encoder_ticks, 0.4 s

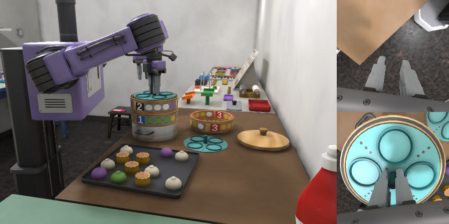R joints 112 3 87 98 -37 -103 -93, 348 105 1083, 1 0 -100, 63 -78 0, 15. L joints 114 114 91 137 41 148 -102, 277 419 1091, 0 0 -100, -92 -40 0, 29. Torso joints 785. Base. Camera 396 -1025 1303, 1 96 -27, 100 -1 0
3318,2082,3040,3163,1630,872,991,15,3350,3343,3085,3607,2510,3737,889,29,785,0,0,2048

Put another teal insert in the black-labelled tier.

3258,2080,3011,3186,1545,915,991,12,3351,3344,3082,3608,2510,3735,891,29,786,0,0,2048
